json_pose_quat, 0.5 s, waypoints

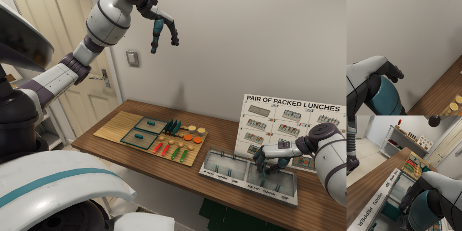R 706 -294 65, -2 16 -99, -29 94 16, 9, tips 22 42 153, 30 72 155, 6 72 155. L 720 240 488, 0 0 -100, -100 0 0, 119, tips 22 14 152, 30 -130 154, 6 -130 154. Base. Camera 88 -388 716, 59 57 -57, 66 -75 -6
{"right": {"position": [0.706, -0.294, 0.065], "rotation": [0.001, -0.145, 0.986, 0.080], "gripper": 0.009, "thumb": [0.022, 0.042, 0.153], "index": [0.030, 0.072, 0.155], "middle": [0.006, 0.072, 0.155]}, "left": {"position": [0.720, 0.240, 0.488], "rotation": [0.001, -0.707, 0.707, 0.001], "gripper": 0.119, "thumb": [0.022, 0.014, 0.152], "index": [0.030, -0.130, 0.154], "middle": [0.006, -0.130, 0.154]}, "base": [0.000, 0.000, 0.000]}

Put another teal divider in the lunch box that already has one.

{"right": {"position": [0.706, -0.293, 0.096], "gripper": 0.010, "thumb": [0.021, 0.042, 0.153], "index": [0.030, 0.073, 0.155], "middle": [0.006, 0.074, 0.155]}}
